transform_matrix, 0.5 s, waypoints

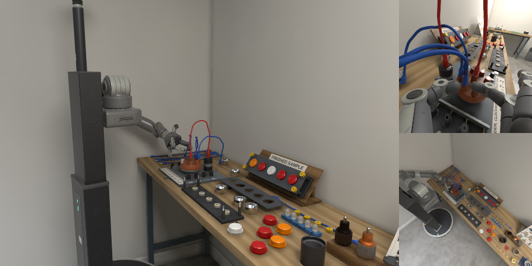R 467 -25 118, 19 -93 -32, -97 -22 7, 20, tips 0 -23 157, 30 115 165, 0 21 160, -30 117 163. Base. Camera -526 -1517 558, 58 80 -18, 81 -59 1
matrix: 0.135 -0.973 0.187 0.467 -0.300 -0.220 -0.928 -0.025 0.944 0.069 -0.322 0.118; gripper: 0.020; thumb: 0.000 -0.023 0.157; index: 0.030 0.115 0.165; middle: 0.000 0.021 0.160; ring: -0.030 0.117 0.163
base: 0.000 0.000 0.000

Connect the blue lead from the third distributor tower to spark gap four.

matrix: 0.585 -0.699 0.412 0.469 -0.174 -0.604 -0.778 0.036 0.792 0.384 -0.475 0.127; thumb: 0.000 -0.023 0.158; index: 0.030 0.124 0.157; ring: -0.030 0.125 0.156
